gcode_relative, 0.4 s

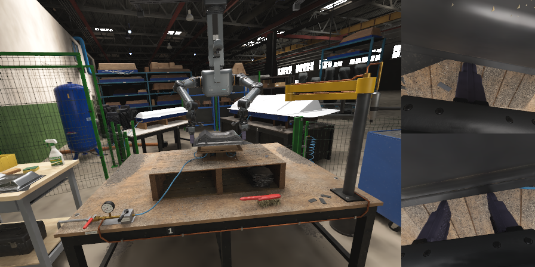R 561 -257 1120, -1 -4 -100, 100 3 -1, 60. L 550 176 1117, 0 4 -100, -100 -4 0, 0. Base. Camera 1908 -101 1507, -97 -6 -24, -4 100 -6

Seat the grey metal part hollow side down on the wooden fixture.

T1 G91 G1 X0.0 Y0.2 Z-5.6 A0.0 B0.0 C0.0 S60.0
T2 G91 G1 X0.2 Y0.4 Z-5.9 A0.0 B0.0 C0.0 S0.1
M100 (base) 0.4 -0.3 -0.1
